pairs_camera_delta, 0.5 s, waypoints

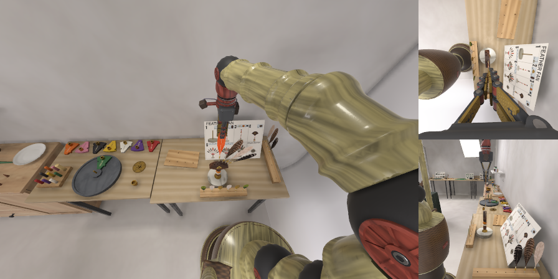R 57 -22 620, 0 62 79, -5 -78 62, 0. Base. Camera 938, 0 -62 -79

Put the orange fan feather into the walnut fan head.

position x=+2 y=+2 z=+5 grip=-1 | base forward=+0 left=+0 turn_left=+0.0
